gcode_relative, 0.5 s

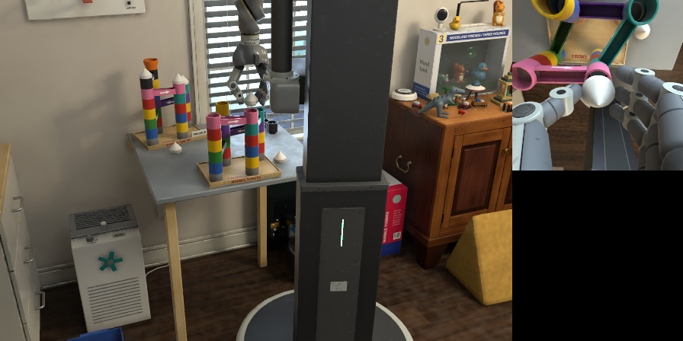R 320 230 1008, 0 1 -100, 32 -95 -1, 42, tips 0 -33 176, 30 31 178, 0 32 178, -30 29 178. Base. Camera -1356 247 1526, 91 -2 -42, -2 -100 -1

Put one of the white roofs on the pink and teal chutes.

G91 G1 X-1.2 Y0.0 Z-13.1 A0.0 B0.0 C0.0 S27.2
M100 (thumb) 0.0 -2.7 0.5
M100 (index) 0.0 0.1 -0.2
M100 (ring) 0.0 1.2 0.0
